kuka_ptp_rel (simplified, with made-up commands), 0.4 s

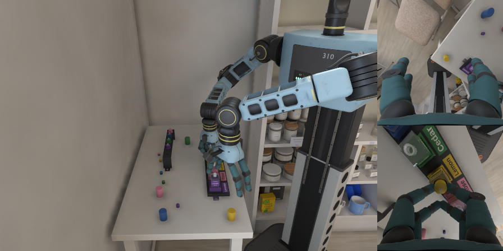R joints -9 55 -20 118 -134 83 107, 332 -303 90, 0 1 -100, -29 96 1, 15, tips 18 -14 129, 19 16 130, -19 5 126, -19 -4 126. L joints 101 3 -120 68 -68 67 -32, 520 0 242, 0 0 -100, 0 -100 0, 112, tips 19 66 131, 19 -66 131, -19 -66 131, -19 66 131. Torso joints 895. Base. Camera 958 430 741, -51 -73 -46, -81 59 -4

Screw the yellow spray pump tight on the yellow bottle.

R: PTP_REL {A1 0.17, A2 -0.20, A3 -0.13, A4 -0.09, A5 -0.15, A6 0.13, A7 0.92}
R: GRIP(24.1)
R: SET_thumb({thumb_x 0.8, thumb_y -20.9, thumb_z 8.0})
R: SET_index({index_x 0.0, index_y 32.1, index_z 16.3})
R: SET_middle({middle_x 0.0, middle_y 23.9, middle_z 13.3})
R: SET_ring({ring_x 0.0, ring_y -23.8, ring_z 13.3})
